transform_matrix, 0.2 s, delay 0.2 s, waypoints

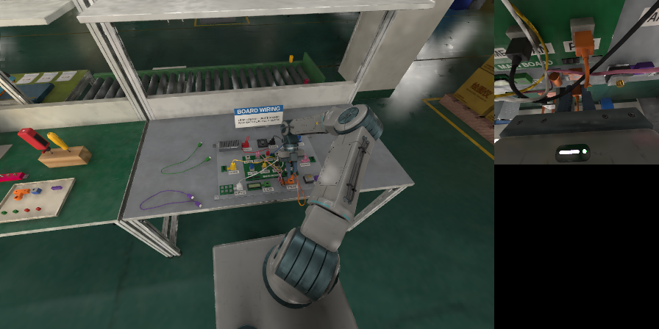R 469 -155 55, -64 1 -77, -2 -100 0, 16. Base. Camera -3 138 801, 60 -10 -79, -16 -99 0
matrix: 0.771 -0.023 -0.636 0.469 -0.020 -1.000 0.012 -0.155 -0.636 0.004 -0.771 0.055; gripper: 0.016
base: 0.000 0.000 0.000

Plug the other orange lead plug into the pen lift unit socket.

matrix: 0.767 -0.023 -0.641 0.470 -0.020 -1.000 0.012 -0.156 -0.641 0.004 -0.768 0.043; gripper: 0.000
